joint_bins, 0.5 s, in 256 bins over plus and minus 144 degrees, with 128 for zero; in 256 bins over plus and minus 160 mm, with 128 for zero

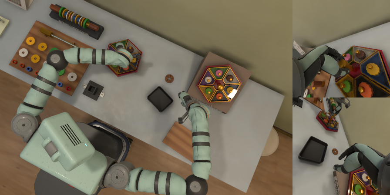R joints 112 96 -103 103 137 -51 -16, 543 -328 152, 0 1 -100, 70 72 0, 10, tips 12 23 104, 13 56 105, 5 36 62. L joints 107 31 -85 74 104 -117 151, 639 69 102, -1 -1 -100, -68 -74 1, 26, tips 13 -19 104, 18 -58 105, 3 -58 105. Torso joints 151. Base. Camera 302 -224 1279, 15 5 -99, 46 -89 2

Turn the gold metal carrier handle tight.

128 128 128 128 128 128 128 34 128 128 128 128 128 128 128 128 128 122 135 134 139 114 141 102 34 128 126 127 128 129 128 128 130 128 128 128 128 128
